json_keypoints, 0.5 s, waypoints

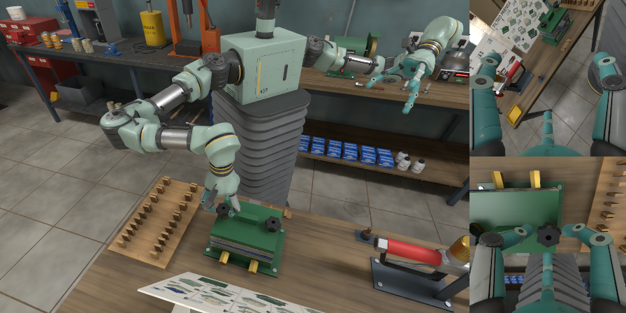R 392 -372 171, 0 0 -100, -98 -20 0, 52, tips 0 -34 146, 30 17 146, -30 17 147. L 435 218 403, 14 -78 -61, -98 -18 0, 142, tips 0 82 147, 71 -41 147, -71 -41 147. Base. Camera 791 -562 747, -65 37 -66, 50 87 0
{"right": {"points": [391.5, -371.7, 290.5, 427.3, -364.4, 170.7, 356.6, -379.0, 170.4], "thumb": [0.0, -34.0, 146.5], "index": [29.5, 16.7, 146.4], "middle": [-29.9, 17.2, 146.6]}, "left": {"points": [418.0, 311.7, 475.9, 355.1, 203.6, 402.9, 514.6, 232.5, 402.6], "thumb": [0.0, 82.0, 146.6], "index": [71.1, -41.0, 146.5], "middle": [-71.1, -41.0, 146.5]}, "base": [0.0, 0.0, 0.000]}

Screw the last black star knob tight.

{"right": {"points": [391.3, -372.3, 286.8, 421.5, -351.5, 167.0, 362.0, -392.8, 166.7], "thumb": [0.0, -34.1, 146.5], "index": [29.4, 16.8, 146.2], "middle": [-30.3, 16.8, 146.5]}, "left": {"points": [417.9, 311.8, 475.8, 355.0, 203.7, 402.9, 514.5, 232.6, 402.5]}, "base": [-0.2, 0.0, 0.000]}
